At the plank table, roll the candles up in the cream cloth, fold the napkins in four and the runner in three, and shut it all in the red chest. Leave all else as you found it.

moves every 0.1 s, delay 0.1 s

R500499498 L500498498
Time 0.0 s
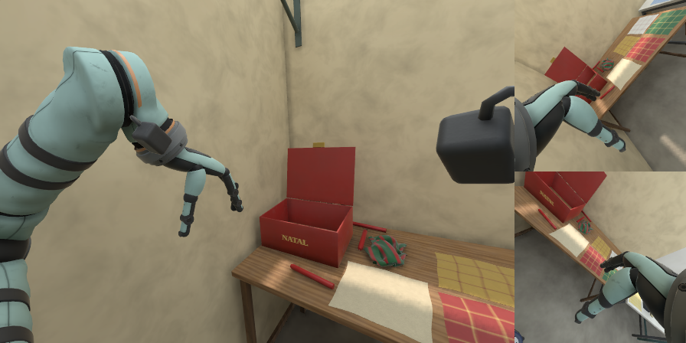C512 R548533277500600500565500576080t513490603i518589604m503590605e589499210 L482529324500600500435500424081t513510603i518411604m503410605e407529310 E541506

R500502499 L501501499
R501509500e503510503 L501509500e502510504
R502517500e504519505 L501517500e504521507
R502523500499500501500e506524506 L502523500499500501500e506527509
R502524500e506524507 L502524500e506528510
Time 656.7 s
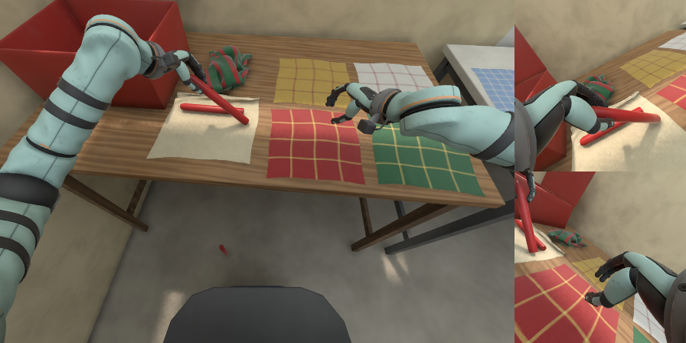C559 R547588347465590528485466593031t513517604i517562605m504562605e624554266 L464583364546589505491511401017t513478605i519448605m504449605e402579283 E500546

L485513500499500487500
L486514500499500486500
L487514500499499486500e503519488
L488514500499499487500
L489515500499500488500
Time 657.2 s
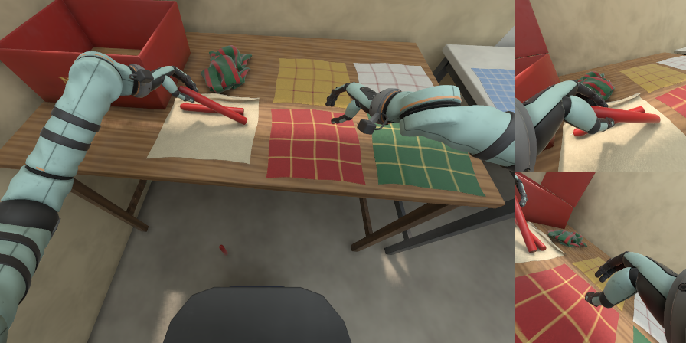C559 R547588347465590528485466593031t513517604i517562605m504562605e624554266 L457591365567574504494510401017t513478605i519448605m504449605e401589275 E500546

L491514500499500488500
L492512499499500489500
L496507499500500494500
hold
Lt503484495i498511496
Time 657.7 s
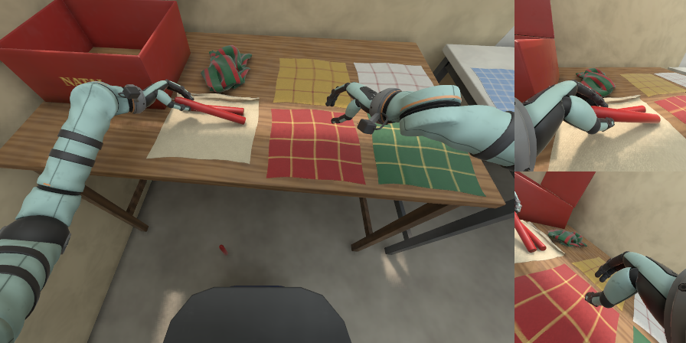C559 R547588347465590528485466593031t513517604i517562605m504562605e624554266 L454597365579561502496510401017t513478605i519448605m504449605e402593272 E500546

hold
hold
L499500499500500499500
L497506499500500495500t502487497i500510497m500502500
L495511499499500491500t502488497i500509497
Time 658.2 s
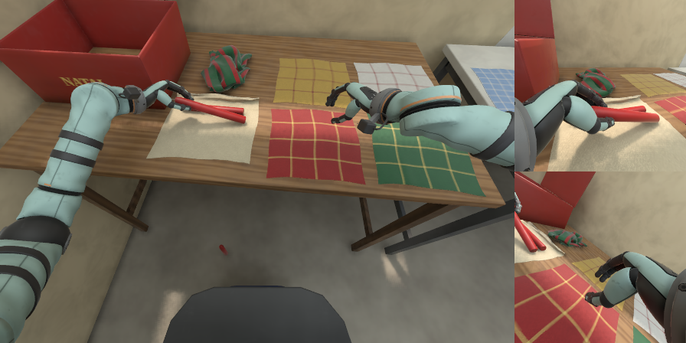C559 R547588347465590528485466593031t513517604i517562605m504562605e624554266 L453598365580560502496510401016t514477604i517447605m504449605e403594271 E500546

L495513499500500493500t501489497m500501499
L496512499500500497500t501490497i500508497m500501499
L497511499t501490498
L497511499t501491498m500501500
L498509498i499508498
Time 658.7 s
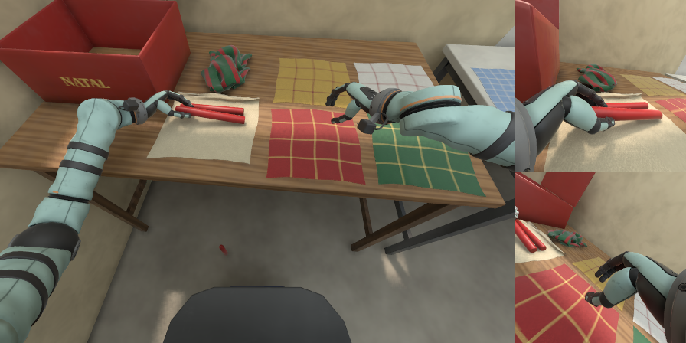C559 R547588347465590528485466593031t513517604i517562605m504562605e624554266 L451605365585553502496509400017t514478604i518447605m504448605e405598269 E500546

L499507499i499507498
L499505499
L499503499
L500501499t500491498
hold
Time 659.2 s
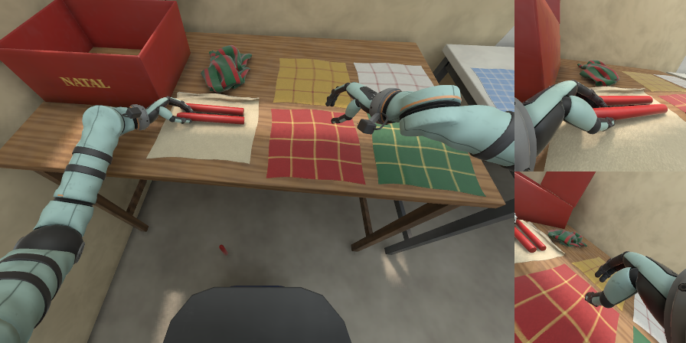C559 R547588347465590528485466593031t513517604i517562605m504562605e624554266 L451609365585553502496509400018t514478604i517447605m504448605e406599269 E500546

hold
hold
L500499499t500496499i500504499
L500500499t501500500i500500501m500501500
Lt500501500i500499500m500499500
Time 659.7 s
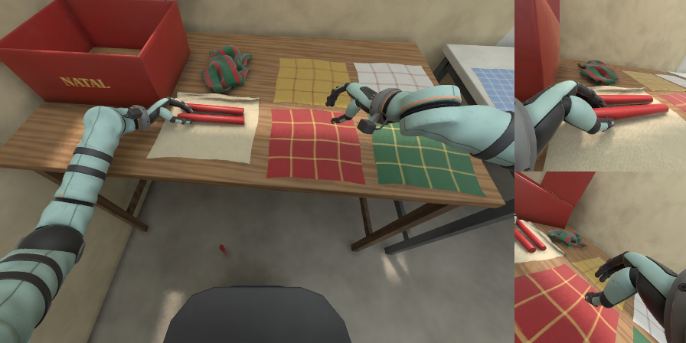C559 R547588347465590528485466593031t513517604i517562605m504562605e624554266 L451610365585553502496509400019t514479605i517447606m504448606e406599269 E500546

Lt500501500i500498500m500498500
Lt500502500i500498499m500497500
Lt500503500i500497500m500496500
Lt500504500i500495500m500493500
Lt499502500
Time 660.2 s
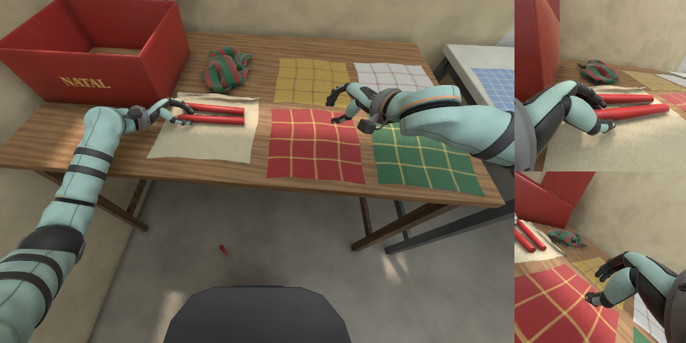C559 R547588347465590528485466593031t513517604i517562605m504562605e624554266 L451610365585553502496509400026t514482605i517443605m504443606e406599269 E500546

Lt499500500m500497500
hold
hold
L499485495
L497472489
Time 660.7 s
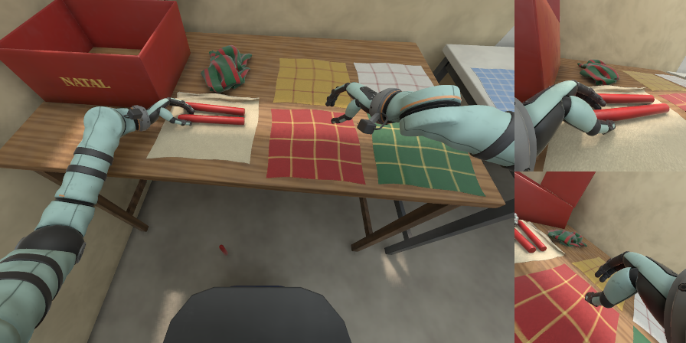C559 R547588347465590528485466593031t513517604i517562605m504562605e624554266 L451607365585553502497509400029t513482605i517440606m503440606e405598268 E500546

R500498499 L491469479503503504500
L485469470505506509500
L481471466506507511500
L481476467506508511500
L488486479503506507500
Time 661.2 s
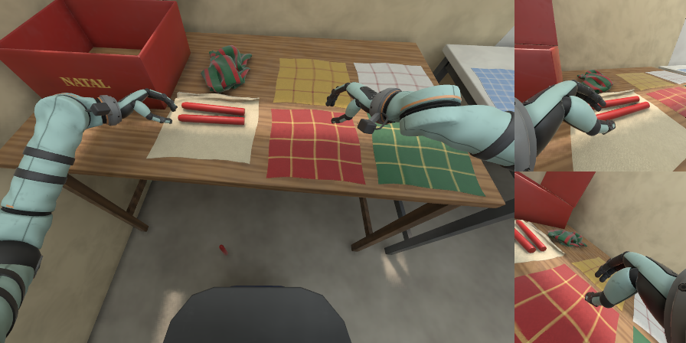C559 R547588347465590528485466593031t513517604i517562605m504562605e624554266 L442593350575566500486516402029t513482605i517440606m503440606e390592259 E500546

L496495493
hold
hold
L488493482503504506500t500502500i500498500m500498500e492497490
L475488465506507512500t500507500i500492500m500492500
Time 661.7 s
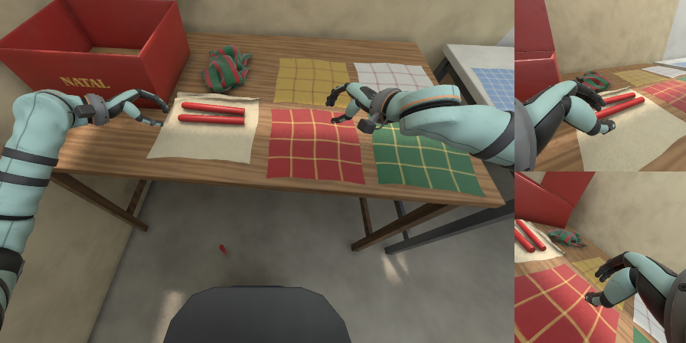C559 R547588347465590527485466593031t513517604i517562605m504562605e624554266 L439591345571570498480517403030t513482605i517440606m503440606e387591256 E500546

L470490460506507512500t500513500i500487500m500487500
L469495460505507511500t500517500i500483500m500484500
L468499461505507511500t500515500i500486500m500486500
L468502461505507511500e488494466
L468503461504508510500e492496466
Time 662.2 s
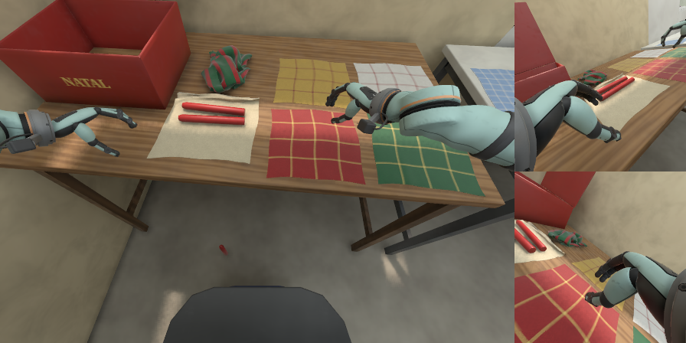C559 R547588347465590528485466593031t513517604i517562605m504562605e624554266 L421590324554584500465522409068t513501605i517420606m503421606e377586237 E500546

L468504461504508510500e494496466
L469510462505508512500
L473518465506508513500
L482530473505508512500
L490541481505507512500
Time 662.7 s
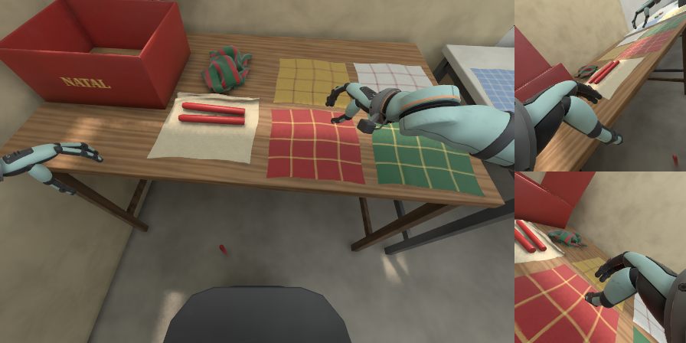C559 R547588347465590528485466593031t513517604i517562605m504562605e624554267 L405600306535594503448522418070t513503605i517419606m503419606e377588218 E500546

L498546488505507511500e521526488
L504548494504506510500e524528494
L506548497504505509500e525527496
L507548497504505509500e526525497
L507548497504505510500e527523497
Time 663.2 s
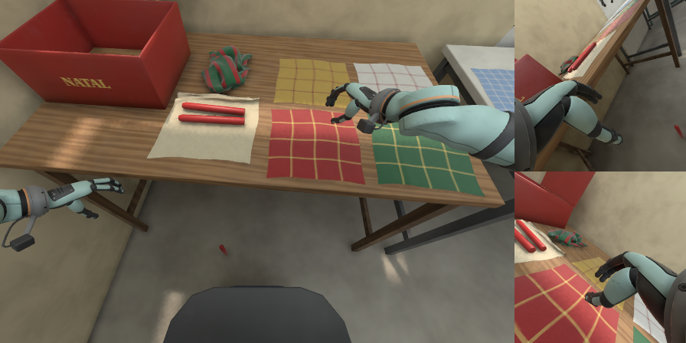C559 R547588347465590528485466593031t513517604i517562605m504562605e624554267 L406628303518598509435519426070t513503605i517419606m503419606e391603213 E500546

L507548497504506510500e529522498
L507548497504506510500
L508548497505505510500
L512548497505505510500
L517546497505505509500e532516500
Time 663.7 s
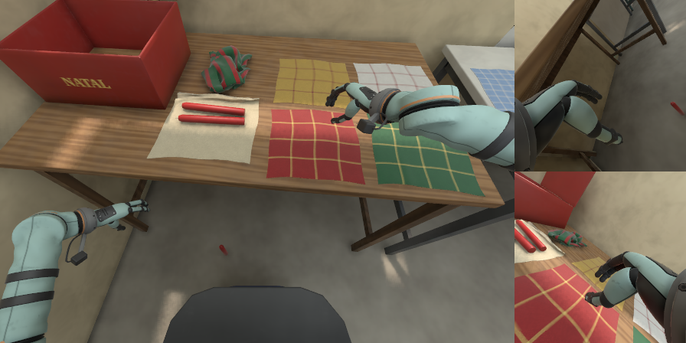C559 R547588347465590528485466593031t513517604i517562605m504562605e624554267 L410656302501599517425512435070t513503605i517419606m503419606e407613211 E500546

L523543498504504508500e533515501
L528540498502503506500e532512502
L532537499502503505500e529509502
L535534499503503505500e519505501
L537533499502503505500e511503501
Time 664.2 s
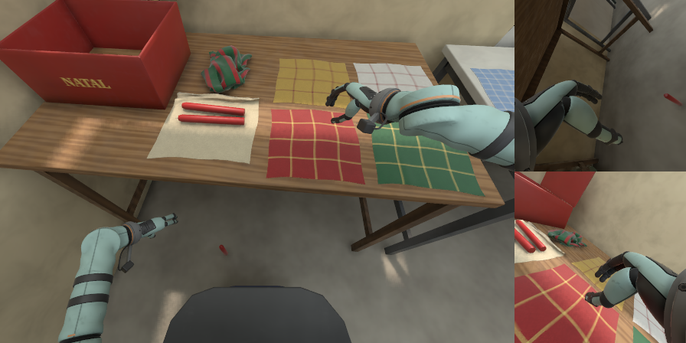C559 R547588347465590528485466593031t513517604i517562605m504562605e624554267 L426679302491597523419506441070t513503605i517419606m503419606e422619211 E500546

L537533499502502504500e504502504
L537533499503502504500e504502507
L537533498502502504500e504502511
L537533498502503504500e502502516
L535531498502503504500e503503519
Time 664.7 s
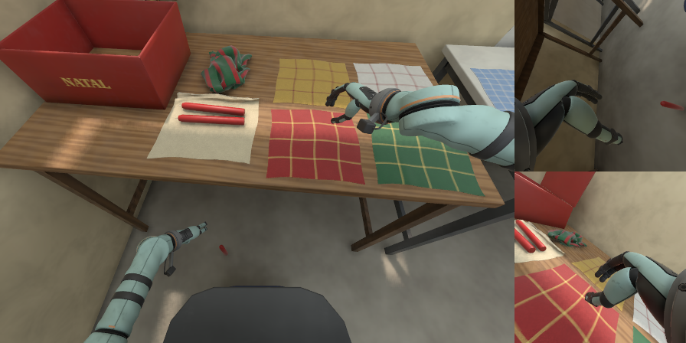C559 R547588347465590528485466593031t513517604i517562605m504562605e624554267 L447699302484595527416502445070t513503605i517419606m503419606e425620217 E500546

L528524499502502503500e507503517
L519516499502501502500e506502513
L509507499
L502500499500501500500
hold
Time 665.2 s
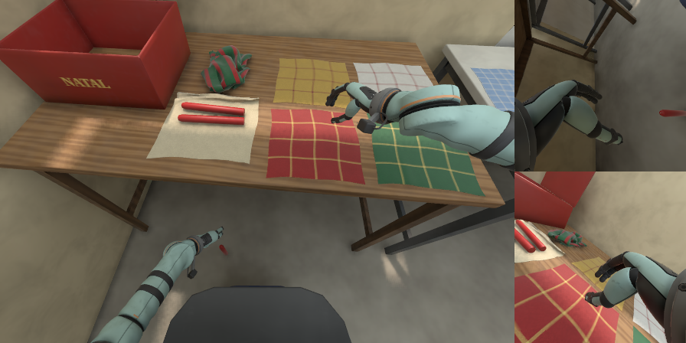C559 R547588347465590528485466593031t513517604i517562605m504562605e624554266 L456707301481594530415500447070t513503605i517419606m503419606e427621222 E500546

hold
hold
hold
L500500500
R499497499 L500502499e496502504
Re500503502 L499504499e493505504
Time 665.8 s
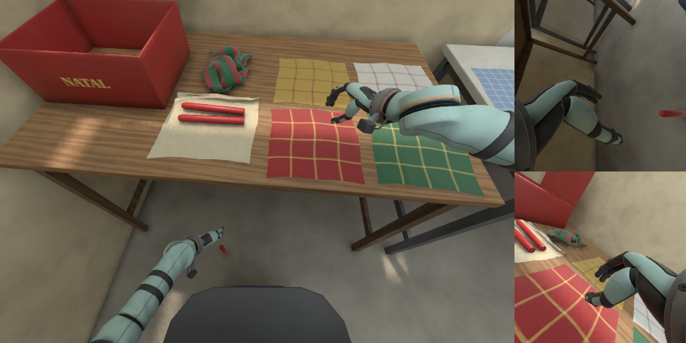C559 R547587347465590528485466593031t513517604i517562605m504562605e624554267 L455707301481594529415500448070t513503605i517419606m503419606e426621222 E500546

Re501504503 L500507499e493508504
R500497499e502504503 L500509499e493511503
Re502505504 L499511499e492513503
Re502506505 L500513499499500500500e493516503
Re502507505 L500514500e494518503
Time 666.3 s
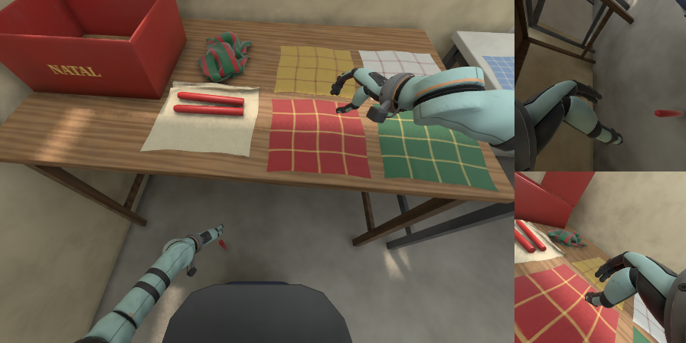C561 R547579342465590528485466593031t513517604i517562605m504562605e625548263 L455706296481594529415499447070t513503605i517419606m503419606e422619219 E500546

Re502508505 L500516500e494520502
R499496499e502508505 L500517499e493521501
Re502509506 L499519499e493522501
Re502510505 L500519499e494523502
Re502511505 L500519500e495523502
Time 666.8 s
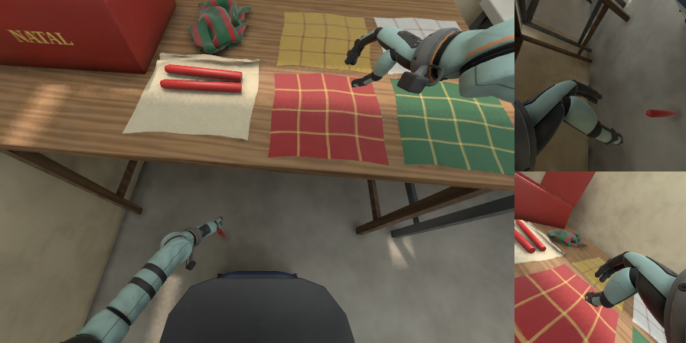C566 R547563334465590528485466593031t513517604i517562605m504562605e627537257 L456701287482594528415499447070t513503605i517419606m503419606e419616211 E500546

Re501512505 L499520500e495523502
Re501513505 L500520499e494523502
Re501514506 L500519500e494523502
Re500515506 L500518500e495523501
R500499498e500516507 L500517500e495523500
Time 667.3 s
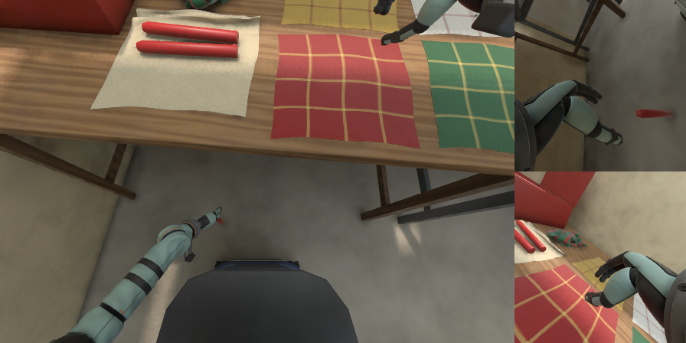C571 R547546324465590528485466593031t513517604i517562605m504562605e627526250 L455696277481594528415499448070t513503605i517419606m503419606e416611201 E500546

Re500517507 L500515500e495523500
Re499517508 L500513500e495521500
R499498499500500500500e499516509 L499512500e495518501
Re499514508 L499510501e496514503
R499500499e499512507 L500508501501500500500e496511504
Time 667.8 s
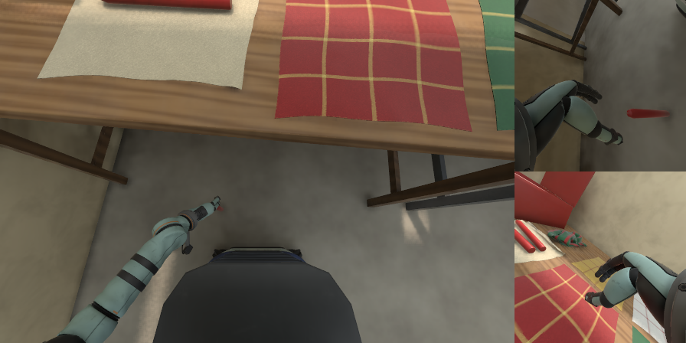C576 R547530315466590528485466593031t513517604i517562605m504562605e627518244 L455687269481594528415499448070t513503605i517419606m503419606e413605192 E500546

Re499509506 L500505500e496508503
R500500500 L500503500e497506503
Le497503504
L500500500
hold
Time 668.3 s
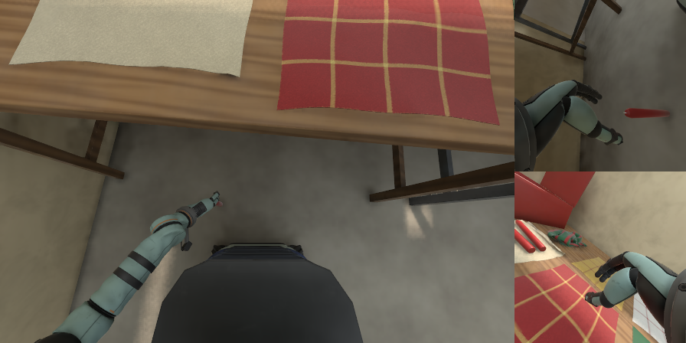C577 R547526313465590528485466593031t513517604i517562605m504562605e627517243 L455685267481594529415499447070t513503605i517419606m503419606e411604191 E500546

hold
L501504500
L501510502
L501514503501500499500
L502517502
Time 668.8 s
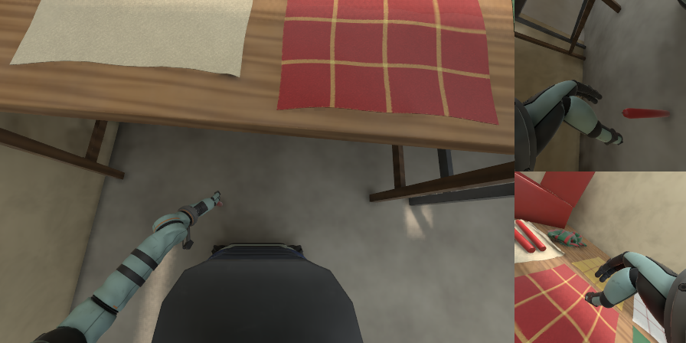C577 R547526313465590528485466593031t513517604i517562605m504562605e627517243 L456689269482594530415500448070t513503605i517419606m503419606e412605194 E500546

L502518502
L501517502
L501517502
L501517501500499500500
L500518500
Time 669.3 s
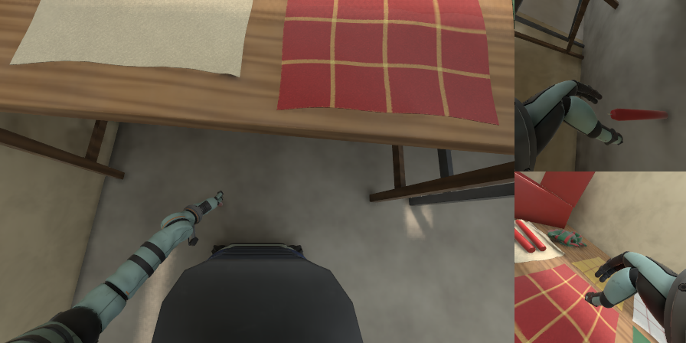C577 R547526313465590528485466593031t513517604i517562605m504562605e627517243 L456700270482594530415501447070t513503605i517419606m503419606e416608201 E500546

L500518500
L500517500
L500516499
L500513499
L500508500
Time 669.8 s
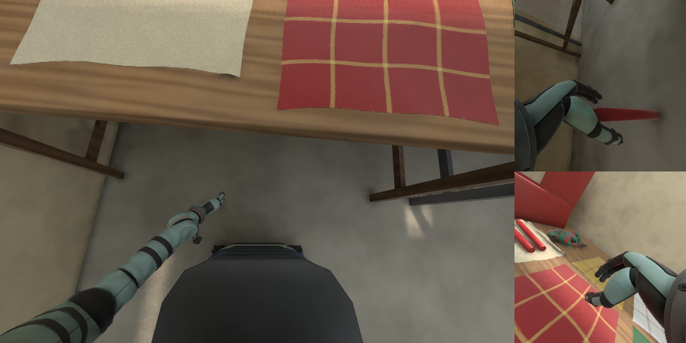C577 R547526313465590528485466593031t513517604i517562605m504562605e627517243 L457710270482594530415501447070t513503605i517419606m503419606e420610209 E500546

L500503500
hold
L500499499
hold
Lt500498500i500501500m500502500
L500499500499500500500t500493500i500507500m500508500
Lt500489500i500510500m500511500
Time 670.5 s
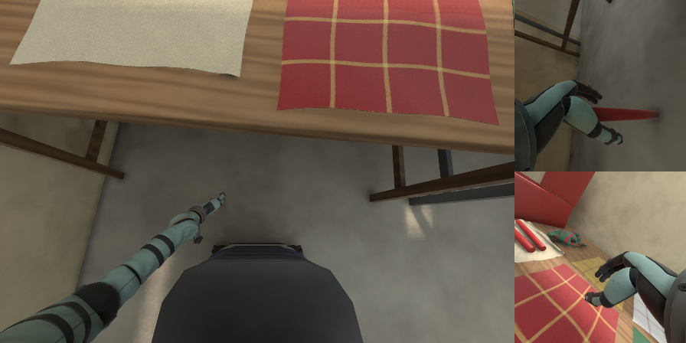C577 R547526313465590528485466593031t513517604i517562605m504562605e627517243 L456711270482594529415500447066t513500605i517421606m503422606e421610210 E500546

L500498499t500490500i500510500m500511500
Lt500490500i500510500m500512500
L500499500500501500500t500490500i500510500m500505500
L500499500i500504500m500506500
Lt500497500i500504500
